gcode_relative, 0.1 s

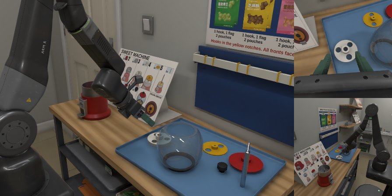R 526 -15 111, 66 -14 -73, -22 -98 -1, 60. Base. Camera -74 -699 560, 61 70 -37, 75 -66 0

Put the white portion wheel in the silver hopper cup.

G91 G1 X1.2 Y-2.0 Z-3.7 A0.0 B0.2 C-0.5 S60.4
